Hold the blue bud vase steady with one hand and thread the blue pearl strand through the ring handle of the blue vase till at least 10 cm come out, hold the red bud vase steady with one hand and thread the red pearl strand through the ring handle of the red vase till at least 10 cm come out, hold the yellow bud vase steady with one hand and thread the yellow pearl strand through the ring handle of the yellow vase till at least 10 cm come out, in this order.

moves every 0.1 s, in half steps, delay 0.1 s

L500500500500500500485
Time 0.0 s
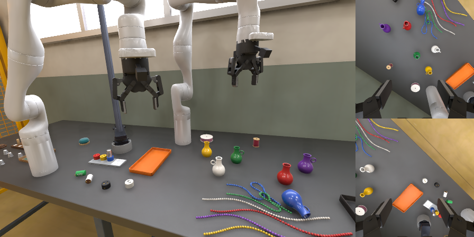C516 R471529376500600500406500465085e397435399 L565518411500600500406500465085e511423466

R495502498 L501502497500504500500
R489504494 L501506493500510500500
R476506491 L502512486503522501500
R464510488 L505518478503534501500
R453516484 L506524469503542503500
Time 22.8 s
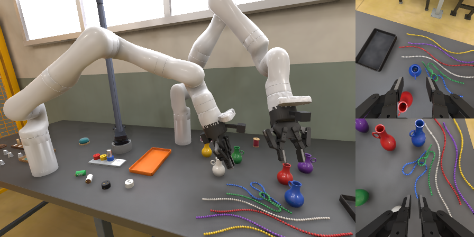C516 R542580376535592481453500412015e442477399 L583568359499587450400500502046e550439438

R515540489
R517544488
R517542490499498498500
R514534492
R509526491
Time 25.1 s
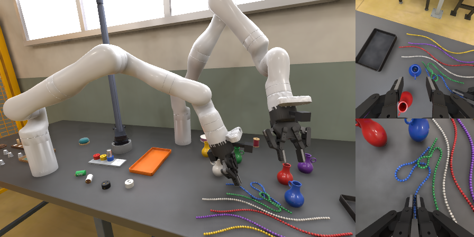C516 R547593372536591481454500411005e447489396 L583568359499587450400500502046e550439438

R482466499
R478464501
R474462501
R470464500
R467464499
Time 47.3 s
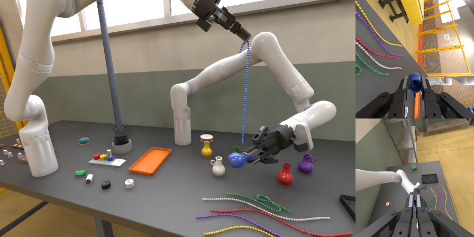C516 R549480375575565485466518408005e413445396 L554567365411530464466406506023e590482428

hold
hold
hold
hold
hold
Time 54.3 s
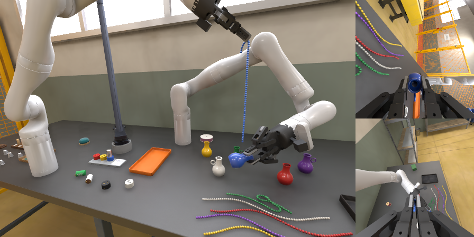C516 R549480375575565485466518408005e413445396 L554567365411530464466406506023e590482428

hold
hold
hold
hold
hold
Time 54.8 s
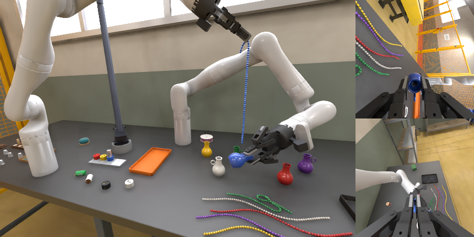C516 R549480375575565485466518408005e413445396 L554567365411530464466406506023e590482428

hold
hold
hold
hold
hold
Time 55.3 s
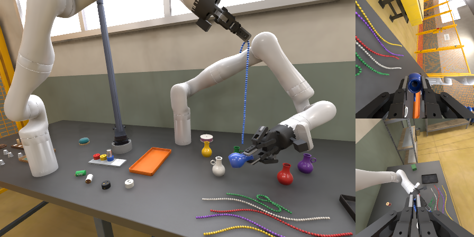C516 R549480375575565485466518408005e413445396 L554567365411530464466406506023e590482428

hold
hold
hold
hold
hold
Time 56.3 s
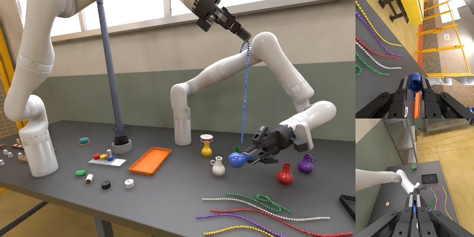C516 R549480375575565485466518408005e413445396 L554567365411530464466406506023e590482428

hold
hold
hold
hold
hold
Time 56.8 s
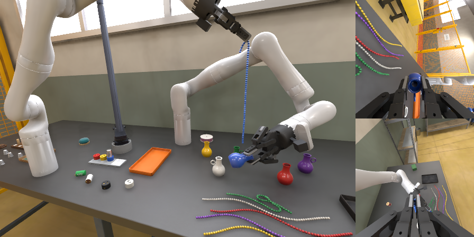C516 R549480375575565485466518408005e413445396 L554567365411530464466406506023e590482428

hold
hold
hold
hold
hold
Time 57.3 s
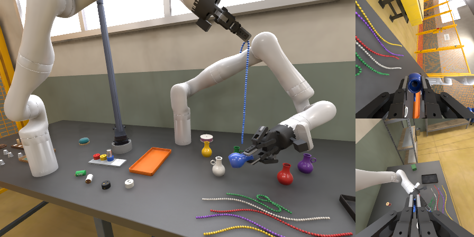C516 R549480375575565485466518408005e413445396 L554567365411530464466406506023e590482428

hold
hold
hold
hold
hold
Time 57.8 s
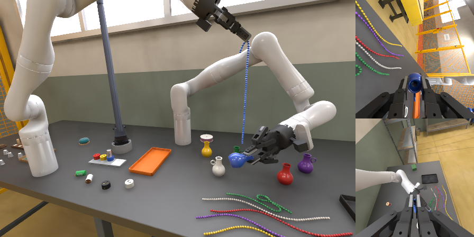C516 R549480375575565485466518408005e413445396 L554567365411530464466406506023e590482428

hold
hold
hold
hold
hold
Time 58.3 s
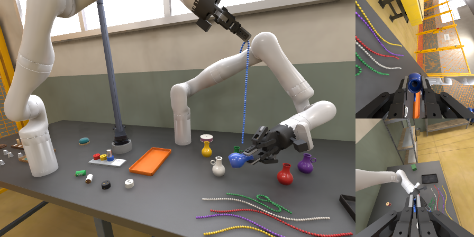C516 R549480375575564485466518408005e413445396 L554567365411530464466406506023e590482428

hold
hold
hold
hold
hold
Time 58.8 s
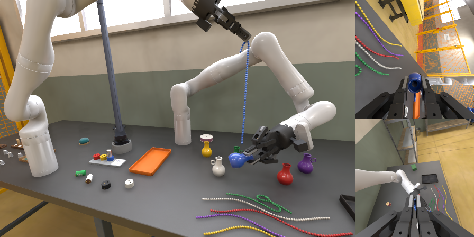C516 R549480375575565485466518408005e413445396 L554567365411530464466406506023e590482428

hold
hold
hold
hold
hold
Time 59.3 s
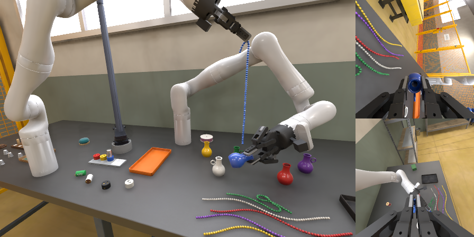C516 R549480375575565485466518408005e413445396 L554567365411530464466406506023e590482428

hold
hold
hold
hold
hold
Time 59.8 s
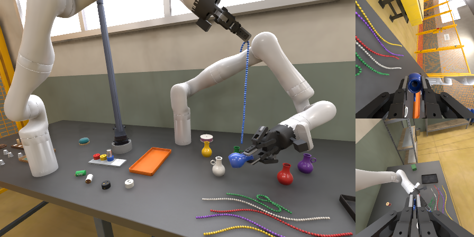C516 R549480375575565485466518408005e413445396 L554567365411530464466406506023e590482428

hold
hold
hold
hold
hold
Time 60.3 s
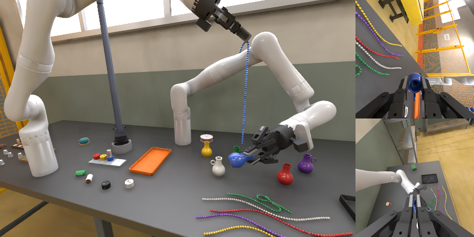C516 R549480375575565485466518408005e413445396 L554567365411530464466406506023e590482428

hold
hold
hold
L499498503
R500502500 L497496503
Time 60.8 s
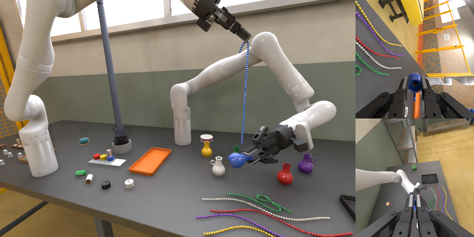C516 R549480375575565485466518408005e413445396 L554567365411530464466406506023e590482428

R500504500 L498492505
R500506500 L500490509
R500506500 L498490510
R500506500 L497490508
R500508500 L496492506
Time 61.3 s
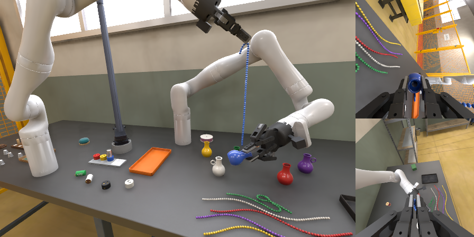C516 R549481375575565485466518408005e412445396 L554565367412530464466406506023e589480430

R500510500 L500496504
R500510500 L499498503
R500512500 L501498502
R500516500
R500520500
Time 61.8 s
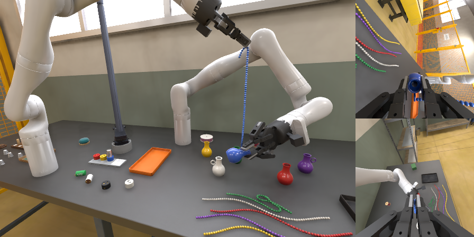C516 R549484375575565485466518408005e412444396 L553564368411530464466406506023e589479430

R498524501
R500528500
R500538500
R500550500
R500562500
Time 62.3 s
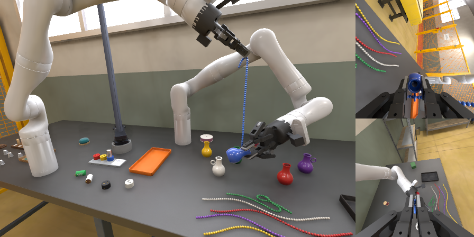C516 R549491375575565485466518408005e411444395 L553564368411530464466406506023e589479430

R500568500
R499576498e504502505
R497578499
R499570503
R501556502
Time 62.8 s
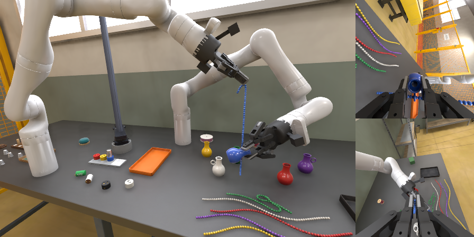C516 R549511375575565485466518408005e412445395 L553564368411530464466406506023e589479430

R501538502
R498526501
R500512500
hold
hold
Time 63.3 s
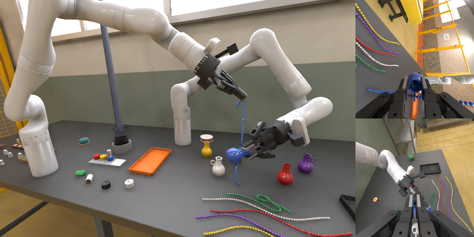C516 R549521375575564485466518408005e414446395 L553564368411530464466406506023e589479430

hold
hold
hold
hold
hold
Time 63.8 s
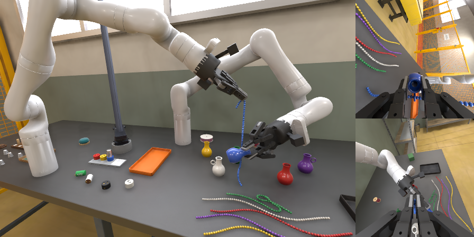C516 R549521375575565485466518408005e414446395 L553564368411530464466406506023e589479430

hold
hold
hold
hold
hold
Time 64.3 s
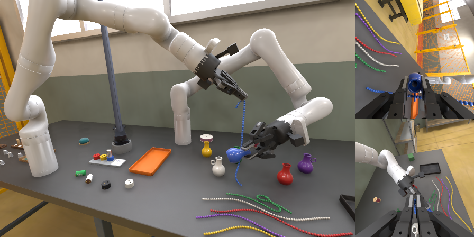C516 R549521375575565485466518408005e414446395 L553564368411530464466406506023e589479430

hold
hold
hold
hold
hold
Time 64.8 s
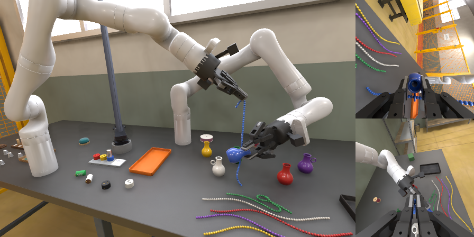C516 R549521375575565485466518408005e414446395 L553564368411530464466406506023e589479430

hold
hold
hold
hold
hold
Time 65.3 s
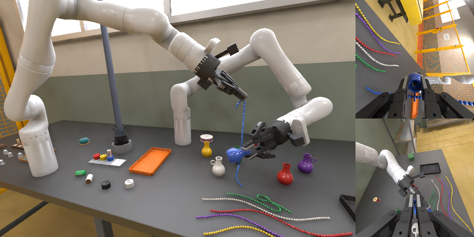C516 R549521375575565485466518408005e414446395 L553564368411530464466406506023e589479430

hold
hold
hold
hold
hold
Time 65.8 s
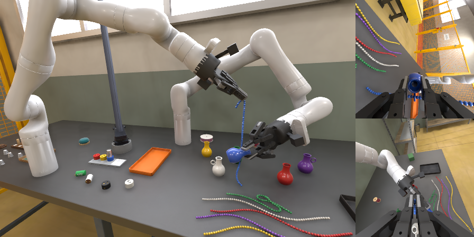C516 R549521375575565485466518408005e414446395 L553564368411530464466406506023e589479430

hold
hold
hold
hold
hold
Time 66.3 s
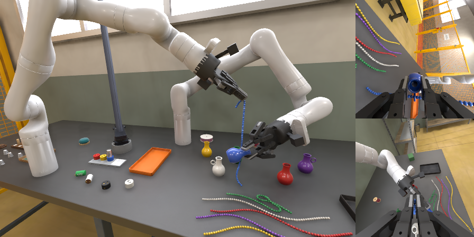C516 R549521375575565485466518408005e414446395 L553564368411530464466406506023e589479430

hold
hold
hold
hold
hold
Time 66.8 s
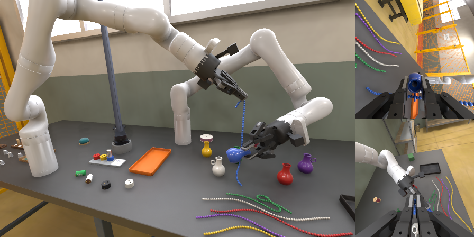C516 R549521375575565485466518408005e414446395 L553564368411530464466406506023e589479430

hold
hold
hold
hold
hold
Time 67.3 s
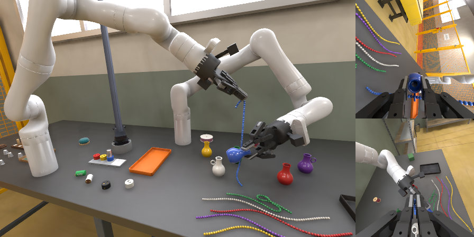C516 R549521375575565485466518408005e414446395 L553564368411530464466406506023e589479430

hold
hold
hold
hold
hold
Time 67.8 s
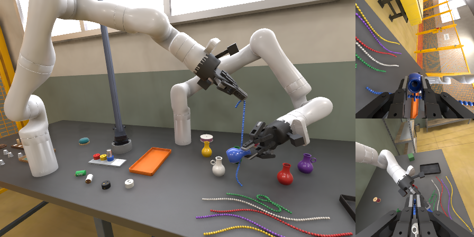C516 R549521375575565485466518408005e414446395 L553564368411530464466406506023e589479430

hold
hold
hold
hold
hold
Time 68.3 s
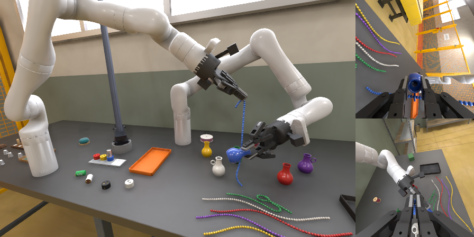C516 R549521375575565485466518408005e414446395 L553564368411530464466406506023e589479430

hold
hold
hold
hold
hold
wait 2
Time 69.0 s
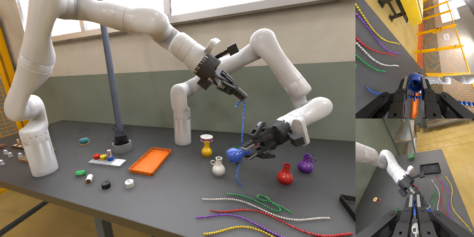C516 R549521375575565485466518408005e414446395 L553564368411530464466406506023e589479430

hold
hold
hold
hold
hold
hold
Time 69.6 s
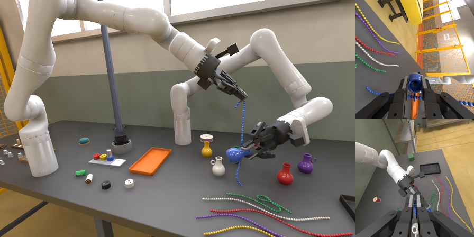C516 R549521375575565485466518408005e414446395 L553564368411530464466406506023e589479430

hold
hold
hold
hold
hold
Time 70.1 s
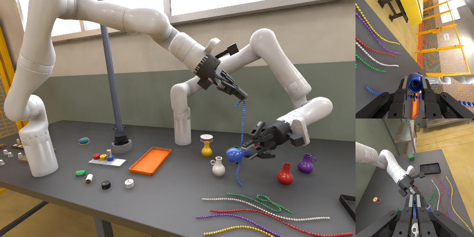C516 R549521375575565485466518408005e414446395 L553564368411530464466406506023e589479430

hold
hold
hold
hold
hold
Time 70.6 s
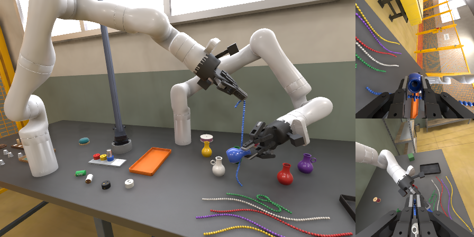C516 R549521375575565485466518408005e414446395 L553564368411530464466406506023e589479430

hold
hold
hold
hold
hold
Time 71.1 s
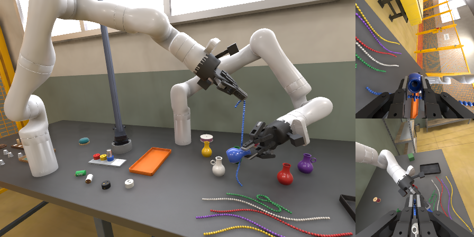C516 R549521375575565485466518408005e414446395 L553564368411530464466406506023e589479430

hold
hold
hold
hold
hold
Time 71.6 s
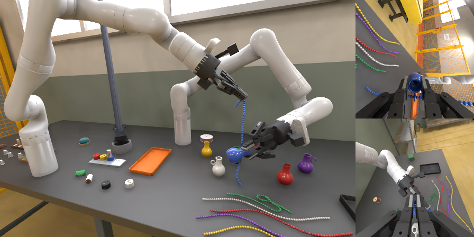C516 R549521375575565485466518408005e414446395 L553564368411530464466406506023e589479430

hold
hold
hold
hold
hold
hold
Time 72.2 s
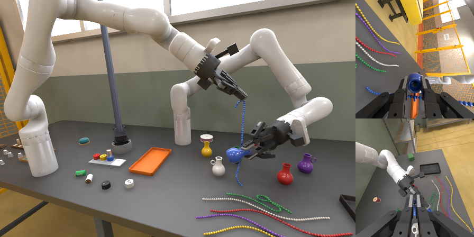C516 R549521375575565485466518408005e414446395 L553564368411530464466406506023e589479430

hold
hold
hold
hold
hold
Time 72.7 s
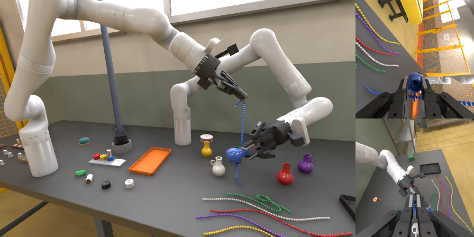C516 R549521375575565485466518408005e414446395 L553564368411530464466406506023e589479430

hold
hold
hold
hold
hold
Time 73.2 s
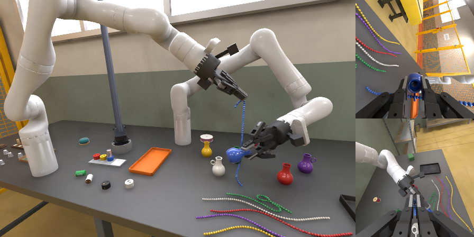C516 R549521375575565485466518408005e414446395 L553564368411530464466406506023e589479430

hold
hold
hold
hold
hold
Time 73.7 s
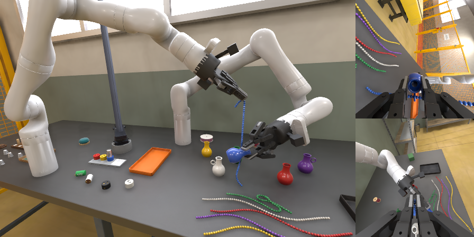C516 R549521375575565485466518408005e414446395 L553564368411530464466406506023e589479430

hold
hold
hold
hold
hold
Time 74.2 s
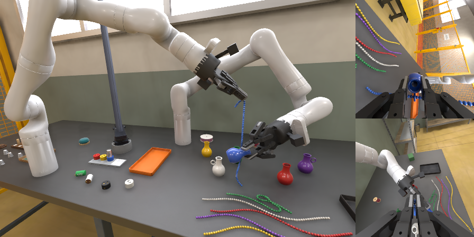C516 R549521375575565485466518408005e414446395 L553564368411530464466406506023e589479430

hold
hold
hold
hold
hold
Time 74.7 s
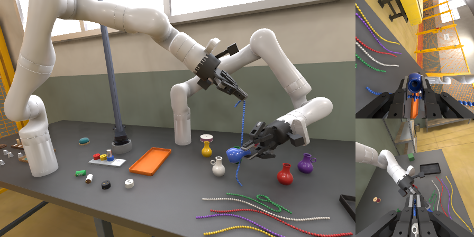C516 R549521375575565485466518408005e414446395 L553564368411530464466406506023e589479430

hold
hold
hold
hold
hold
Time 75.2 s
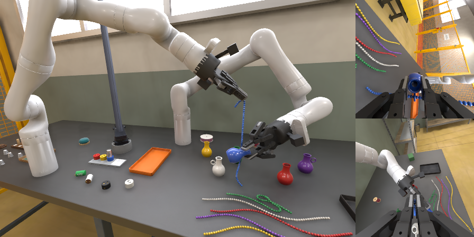C516 R549521375575565485466518408005e414446395 L553564368411530464466406506023e589479430

hold
hold
hold
hold
hold
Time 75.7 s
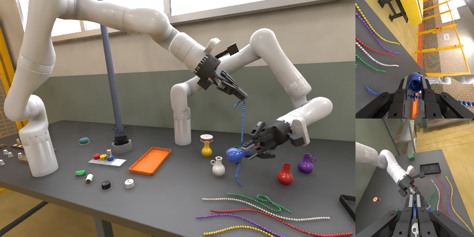C516 R549521375575565485466518408005e414446395 L553564368411530464466406506023e589479430

hold
hold
hold
hold
hold
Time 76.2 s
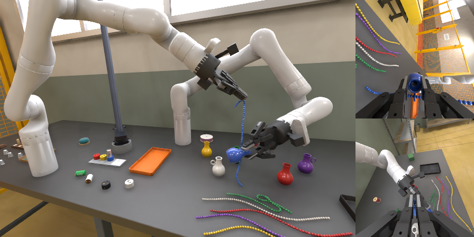C516 R549521375575565485466518408005e414446395 L553564368411530464466406506023e589479430

hold
hold
hold
hold
hold
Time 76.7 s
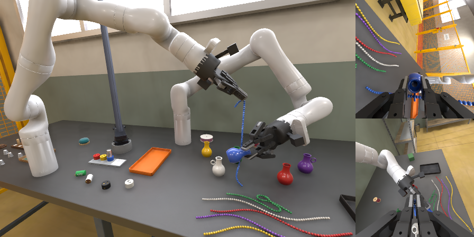C516 R549521375575565485466518408005e414446395 L553564368411530464466406506023e589479430

hold
hold
hold
hold
hold
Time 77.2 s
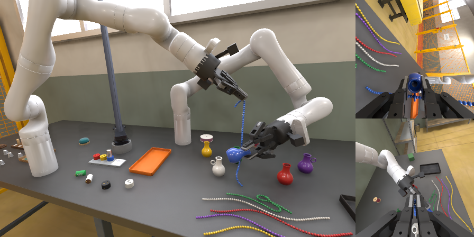C516 R549521375575565485466518408005e414446395 L553564368411530464466406506023e589479430

hold
hold
hold
hold
hold
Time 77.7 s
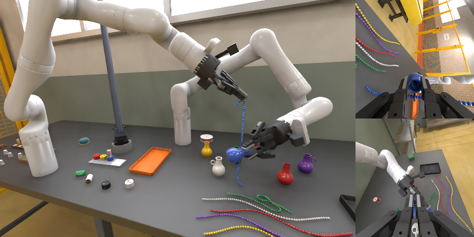C516 R549521375575565485466518408005e414446395 L553564368411530464466406506023e589479430

hold
hold
hold
hold
hold
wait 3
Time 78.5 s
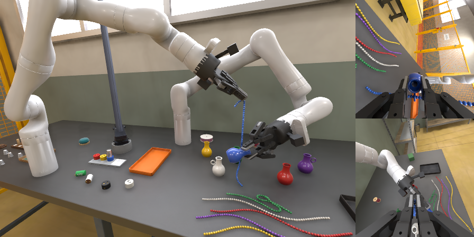C516 R549521375575565485466518408005e414446395 L553564368411530464466406506023e589479430

hold
hold
R498504510
R495510522
R493516543
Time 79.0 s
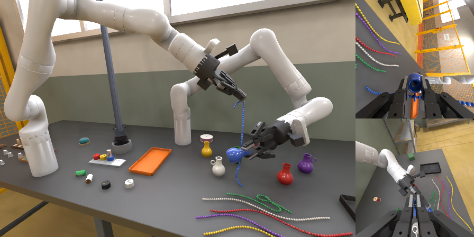C516 R548522377575565485466518408005e414446396 L553564368411530464466406506023e589479430

R490520557
R486530572
R485538575
R486550572
R488560567
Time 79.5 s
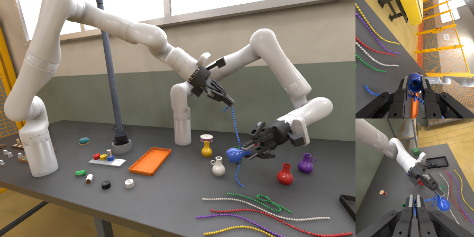C516 R545530394575564485466518408005e414444408 L553564368411530464466406506023e589479430

R490572557
R493578547
R494582536
R495582528
R497582517
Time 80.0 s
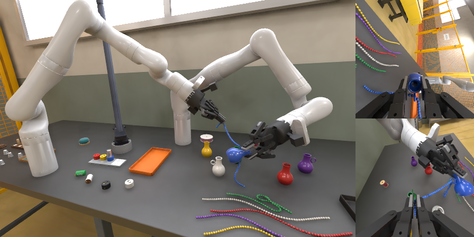C516 R543551408575565485466518408005e420450426 L553564368411530464466406506023e589479430

R499582507
R499584498
R500580496e540548515
R502570495
R500560496
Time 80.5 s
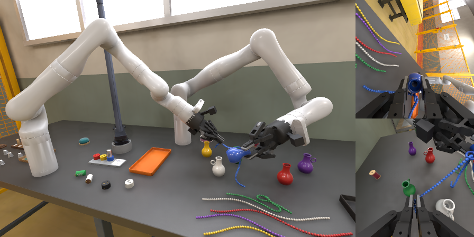C516 R543573409575565485466518408005e431462435 L553564368411530464466406506023e589479430

R499542498
R499526498500500500529
R500512500
hold
hold
